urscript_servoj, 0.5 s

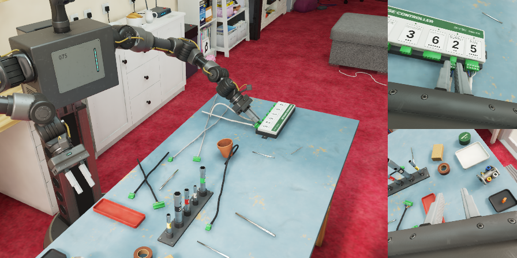R joints 111 47 -122 129 -57 -42 -17, 563 -301 201, 71 0 -71, 0 -100 0, 33. L joints 9 69 -26 90 -17 -26 -97, 567 618 38, 76 18 -62, 24 -97 0, 10. Torso joints 737. Base. Camera 1446 -749 966, -58 62 -52, 74 68 -2
servoj([1.9383, 0.8257, -2.1243, 2.2481, -1.0003, -0.7417, -0.2913]) # right
rq_move(179) # right
servoj([0.1639, 1.1976, -0.4582, 1.5671, -0.3002, -0.4502, -1.6919]) # left
rq_move(232) # left
set_torso([0.737])
set_base([0.000, 0.000, 0.0000])

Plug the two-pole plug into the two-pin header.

servoj([1.9362, 0.8225, -2.1235, 2.2421, -0.9985, -0.7391, -0.2939]) # right
servoj([0.1923, 1.1644, -0.4665, 1.5201, -0.2743, -0.4318, -1.7390]) # left
rq_move(255) # left
